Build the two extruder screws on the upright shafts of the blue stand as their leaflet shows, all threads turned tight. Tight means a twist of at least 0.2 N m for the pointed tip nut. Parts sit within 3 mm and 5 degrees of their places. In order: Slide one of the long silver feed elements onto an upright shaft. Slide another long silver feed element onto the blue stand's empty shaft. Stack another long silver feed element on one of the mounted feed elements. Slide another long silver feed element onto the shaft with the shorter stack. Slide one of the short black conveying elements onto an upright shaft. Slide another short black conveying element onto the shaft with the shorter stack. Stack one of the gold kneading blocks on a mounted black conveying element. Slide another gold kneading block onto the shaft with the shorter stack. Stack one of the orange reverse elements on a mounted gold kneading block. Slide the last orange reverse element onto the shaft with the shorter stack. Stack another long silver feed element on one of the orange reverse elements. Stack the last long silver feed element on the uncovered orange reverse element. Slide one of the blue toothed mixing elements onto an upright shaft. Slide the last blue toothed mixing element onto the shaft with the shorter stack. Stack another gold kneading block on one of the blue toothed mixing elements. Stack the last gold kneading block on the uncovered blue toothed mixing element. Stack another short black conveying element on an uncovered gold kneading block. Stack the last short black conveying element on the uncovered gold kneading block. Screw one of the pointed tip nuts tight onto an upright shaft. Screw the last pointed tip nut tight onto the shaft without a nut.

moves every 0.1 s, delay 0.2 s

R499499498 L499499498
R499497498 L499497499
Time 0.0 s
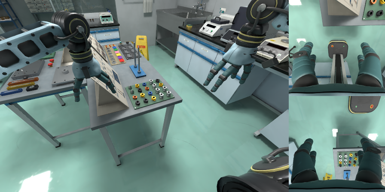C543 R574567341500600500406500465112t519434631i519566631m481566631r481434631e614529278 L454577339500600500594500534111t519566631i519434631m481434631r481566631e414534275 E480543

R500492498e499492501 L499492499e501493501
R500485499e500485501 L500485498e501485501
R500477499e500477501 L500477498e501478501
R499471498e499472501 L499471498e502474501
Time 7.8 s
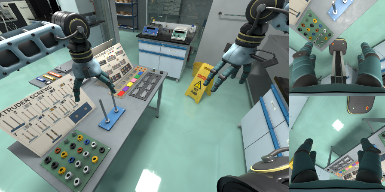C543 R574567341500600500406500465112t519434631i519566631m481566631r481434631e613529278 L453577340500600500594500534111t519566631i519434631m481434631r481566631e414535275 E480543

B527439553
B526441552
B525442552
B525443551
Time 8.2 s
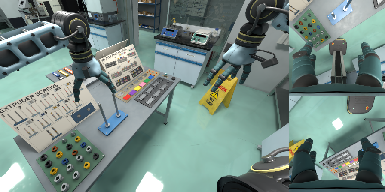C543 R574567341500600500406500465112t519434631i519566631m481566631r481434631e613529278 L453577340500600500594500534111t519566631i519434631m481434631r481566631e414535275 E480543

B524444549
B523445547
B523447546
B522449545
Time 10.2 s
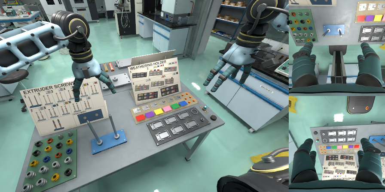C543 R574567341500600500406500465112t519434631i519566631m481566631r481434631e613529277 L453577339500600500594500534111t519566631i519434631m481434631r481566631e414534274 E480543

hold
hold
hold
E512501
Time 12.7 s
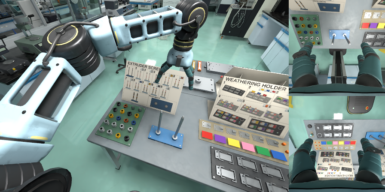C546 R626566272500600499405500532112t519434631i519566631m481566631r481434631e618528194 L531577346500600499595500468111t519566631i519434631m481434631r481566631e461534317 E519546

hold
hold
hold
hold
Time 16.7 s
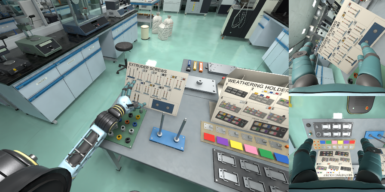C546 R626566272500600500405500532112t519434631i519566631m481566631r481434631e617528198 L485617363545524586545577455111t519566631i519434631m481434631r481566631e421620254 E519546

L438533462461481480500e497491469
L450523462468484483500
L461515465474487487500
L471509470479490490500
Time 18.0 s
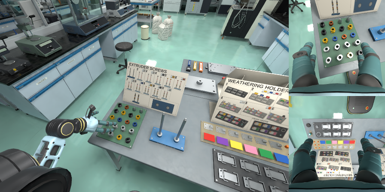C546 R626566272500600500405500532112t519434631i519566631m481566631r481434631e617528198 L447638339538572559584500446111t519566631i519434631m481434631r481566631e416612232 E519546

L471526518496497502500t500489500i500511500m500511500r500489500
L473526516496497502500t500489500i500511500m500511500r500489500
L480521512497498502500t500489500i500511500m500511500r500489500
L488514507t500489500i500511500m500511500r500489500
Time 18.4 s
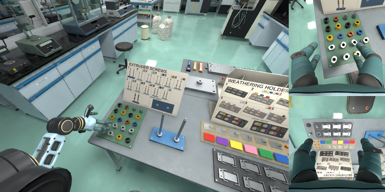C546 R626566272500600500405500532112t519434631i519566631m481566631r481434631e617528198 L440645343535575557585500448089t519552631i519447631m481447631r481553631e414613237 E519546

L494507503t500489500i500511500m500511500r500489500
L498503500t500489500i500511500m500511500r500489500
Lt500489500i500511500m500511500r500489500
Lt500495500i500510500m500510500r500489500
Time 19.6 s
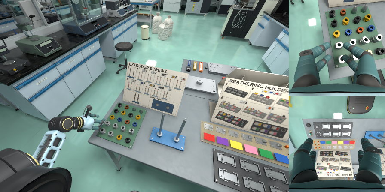C546 R626566272500600500405500532112t519434631i519566631m481566631r481434631e617528198 L435651347533577555586500449032t519524631i519476631m481476631r481524631e414614240 E519546

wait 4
L499499499
hold
hold
L499500499
hold
hold
L507507492
L513515486
L512522487
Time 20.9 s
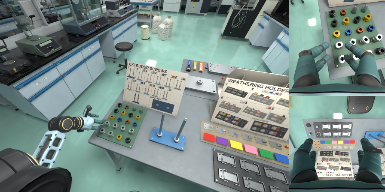C546 R626566272500600500405500532112t519434631i519566631m481566631r481434631e617528198 L435651347533577555586500449036t519527631i519474631m481474631r481526631e414614240 E519546

L506525493
L501525497
L499521499
L499514500
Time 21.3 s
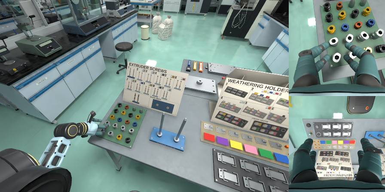C546 R626566272500600500405500532112t519434631i519566631m481566631r481434631e617528198 L438659343533577555586500449036t519527631i519474631m481474631r481526631e417614236 E519546

L500508500
L500503499
hold
hold
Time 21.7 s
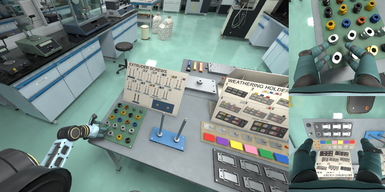C546 R626566272500600500405500532112t519434631i519566631m481566631r481434631e617528198 L438664343533577555586500449036t519527631i519474631m481474631r481526631e418615236 E519546

hold
Lm500508500r500492500
hold
Lm500508500r500491500
Lm500509500r500492500
Lr500490499
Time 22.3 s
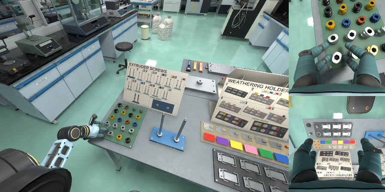C546 R626566272500600500405500532112t519434631i519566631m481566631r481434631e617528198 L438664343533577555586500449036t519527631i519474631m481478631r481522631e418615236 E519546

Lm500510498r500490498
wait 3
L499494500
L500486500
L505473499500502500500
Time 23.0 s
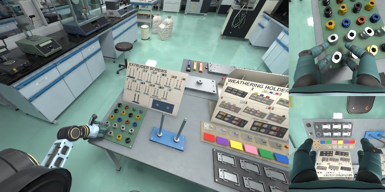C546 R626566272500600500405500532112t519434631i519566631m481566631r481434631e617528198 L438664343533577555586500449036t519527631i519474631m481479633r481520633e418615236 E519546

L513462499500504500500
L527456498500510500500
L541455497500514500500
L552457496500518500500
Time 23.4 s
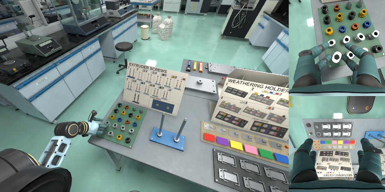C546 R626566272500600500405500532112t519434631i519566631m481566631r481434631e618528198 L441654343534577554584500446036t519527631i519474631m481479633r481520633e417614236 E519546

L556459496500519500500
L558461496500519499500
L559461495500519499500
L559461495500519499500
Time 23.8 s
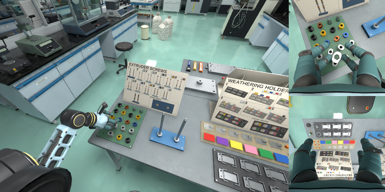C546 R626566272500600500405500532112t519434631i519566631m481566631r481434631e617528198 L460638341544577546571500430036t519527631i519474631m481479633r481520633e414615244 E519546

L559461495500519499500
L559461495500519499500
L559461495500519499500
L558461495500519499500
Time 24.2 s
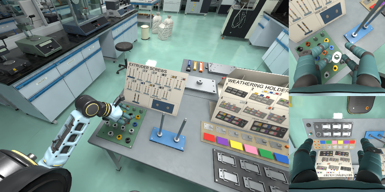C546 R626566272500600500405500532112t519434631i519566631m481566631r481434631e617528198 L482625339554577534553500415036t519527631i519474631m481479633r481520633e415617261 E519546

L559461495500519499500
L560462494500519499500
L560466494500519499500
L553475494500516499500
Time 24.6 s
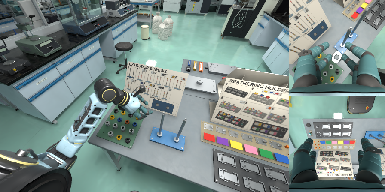C546 R626566272500600500405500532112t519434631i519566631m481566631r481434631e617528198 L504611338560577521533500405036t519527631i519474631m481479633r481520633e425616282 E519546

L544485495501512499500
L529493496501507499500
L516497497
hold
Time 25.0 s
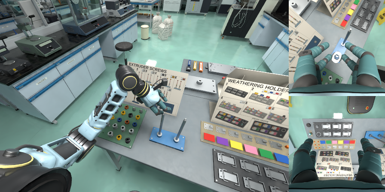C546 R626566272500600500405500532112t519434631i519566631m481566631r481434631e617528197 L523603335563577509515500401036t519527631i519474631m481479633r481520633e440611296 E519546

L501499499500501499500
hold
hold
hold
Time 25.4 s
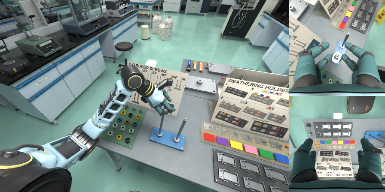C546 R626566272500600500405500532112t519434631i519566631m481566631r481434631e617528197 L526603335563577508513500401036t519527631i519474631m481479633r481520633e443611298 E519546

L498502499500499500500
L498506499500498500500
L498509499
L498511499
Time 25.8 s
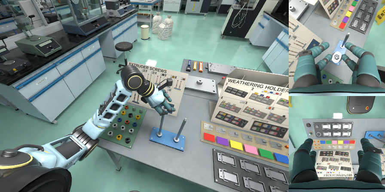C546 R626566272500600500405500532112t519434631i519566631m481566631r481434631e617528197 L526604335563577508513500401036t519527631i519474631m481479633r481520633e443611297 E519546

L498512499
L499513499
L499513500
L498514499
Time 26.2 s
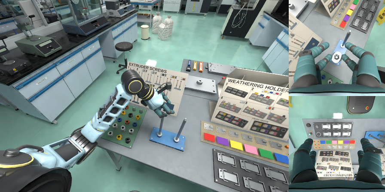C546 R626566272500600500405500532112t519434631i519566631m481566631r481434631e617528197 L526608335563577509514500401036t519527631i519474631m481479633r481520633e441612295 E519546

L498519499
L498524499500499499500
L497528499501500492500
L496529499502500484500
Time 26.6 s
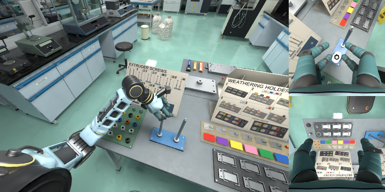C546 R626566272500600500405500532112t519434631i519566631m481566631r481434631e617528198 L526614335563577509514500401036t519527631i519474631m481479633r481520633e440614293 E519546

L495529498503500480500
L494531499504499480500
L496542499503499486500
L497554500
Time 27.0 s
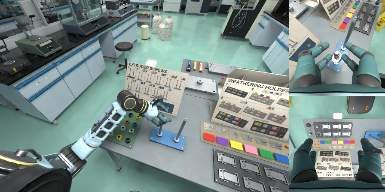C546 R626566272500600500405500532112t519434631i519566631m481566631r481434631e617528198 L525625335577564511514500401036t519527631i519474631m481479633r481520633e434618282 E519546

L499562499
L499562499
L499551499
L499536499
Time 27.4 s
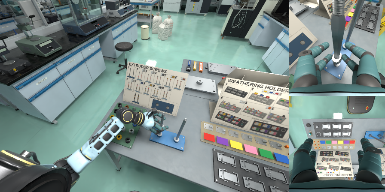C546 R626566272500600500405500532112t519434631i519566631m481566631r481434631e617528198 L525644335582556512514500401036t519527631i519474631m481479633r481520633e430621271 E519546

L499521499
L499510499
hold
hold
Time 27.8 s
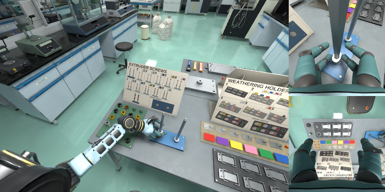C546 R626566272500600500405500532112t519434631i519566631m481566631r481434631e617528198 L524657335582556512515500401036t519527631i519474631m481479633r481520633e431622269 E519546

Lm500507498r500493498
L499499500m500502499r500498499
Lt500501500i500499500m500499500r500501500
Lt500504500i500496500m500497500r500503500
Lt500506500i500494500m500495500r500505500
Lt500504500i500496500m500488499r500513499
L499499499t500501500m500491499r500509499
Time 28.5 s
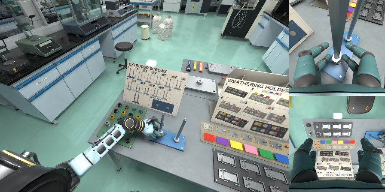C546 R626566272500600500405500532112t519434631i519566631m481566631r481434631e617528198 L524657335582556512515500401041t519529631i519472631m481477633r481523633e431622269 E519546

L498499499t500497500i500503500m500500498r500500498
L488498499500499500500t500496499i500506499m500510498r500490498
L474498500499497501500t500498500i500501500m500503499r500497499
L455497504498493503500t500494499i500508498m500508498r500492498
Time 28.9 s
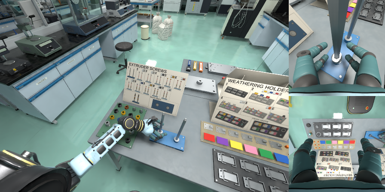C546 R626566272500600500405500532112t519434631i519566631m481566631r481434631e617528198 L524657335582556512515500401043t519530631i519470631m481471631r481529632e431622269 E519546

L440497509498489505500t500499500i500501500m500499500r500501500e470493483
L432497515497486506500t500499500
L429497519497484507500i500498501m500497501r500503501
L429496522497483507500
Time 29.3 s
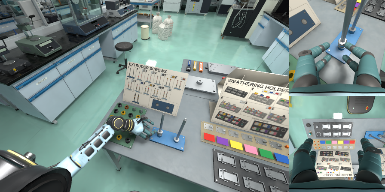C546 R626566272500600500405500532112t519434631i519566631m481566631r481434631e617528198 L507656337578560519525499403035t519526631i519475630m481476630r481524630e423620265 E519546

L428496521497483507500
L428496520497484507500
L428495519496484507500
L428494519496484507500
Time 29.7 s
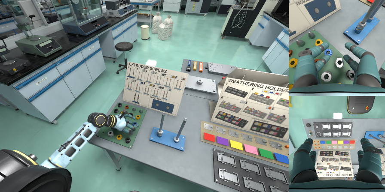C546 R626566272500600500405500532112t519434631i519566631m481566631r481434631e617528198 L481655345567567531544498410037t519527631i519474631m481474631r481526631e412615260 E519546

L428495519497483508500
L437498516498485507500
L450502513498488505500
L467504508499493503500
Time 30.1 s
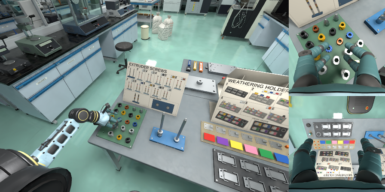C546 R626566272500600500405500532112t519434631i519566631m481566631r481434631e617528198 L455653353554574540561499421037t519527631i519473631m481474631r481526631e404610257 E519546

L481504504499496502500
L492503501
L497501500
hold
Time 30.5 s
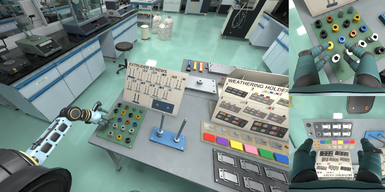C546 R626566272500600500405500532112t519434631i519566631m481566631r481434631e618528198 L444654356548577543568500426037t519527631i519473631m481474631r481526631e402608257 E519546

hold
L499510499
L499519499
L499523499
L499520499
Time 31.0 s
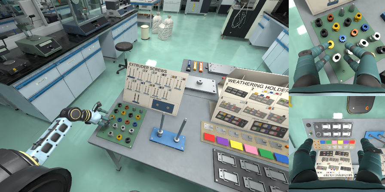C546 R626566272500600500405500532112t519434631i519566631m481566631r481434631e617528198 L443657356547577543568500427037t519527631i519473631m481474631r481526631e402608257 E519546

L499514499
L500508499
L500504499
hold
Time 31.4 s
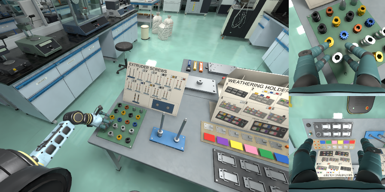C546 R626566272500600500405500532112t519434631i519566631m481566631r481434631e617528198 L443664356547577543568500427037t519527631i519473631m481474631r481526631e404610257 E519546

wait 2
Lm500508500r500492500
hold
Lm500508500r500492500
Lm500508500r500491500
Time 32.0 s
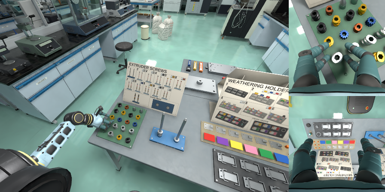C546 R626566272500600500405500532112t519434631i519566631m481566631r481434631e617528198 L443664356547577543568500427037t519527631i519473631m481475631r481525631e404610257 E519546

Lm500509499
Lm500510498r500490498
Lm500510498
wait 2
L500494499
L501486499
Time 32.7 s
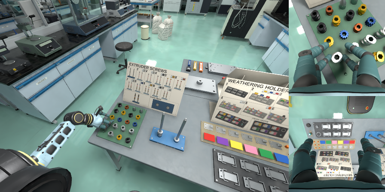C546 R626566272500600500405500532112t519434631i519566631m481566631r481434631e617528198 L443664356547577543568500427037t519527631i519473631m481480633r481521633e404610257 E519546

L504473498501501500500
L510462496
L524455492500503500500
L538454487500504500500
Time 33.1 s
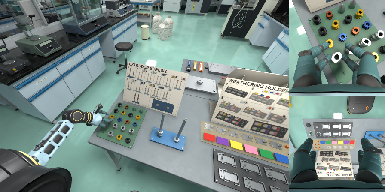C546 R626566272500600500405500532112t519434631i519566631m481566631r481434631e618528198 L444658355547577544568500426037t519527631i519473631m481480633r481521633e403609257 E519546

L548456484500505500500
L553458483500506499500
L554460483500506499500
L554461482500506499500
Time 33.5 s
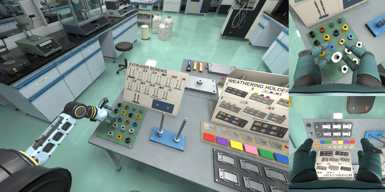C546 R626566272500600500405500532112t519434631i519566631m481566631r481434631e618528198 L458642351548577542564501423037t519527631i519473631m481480633r481521633e402608258 E519546

L554461481500505499500
L555460482500505499500
L555460482500506499500
L555461482500506499500
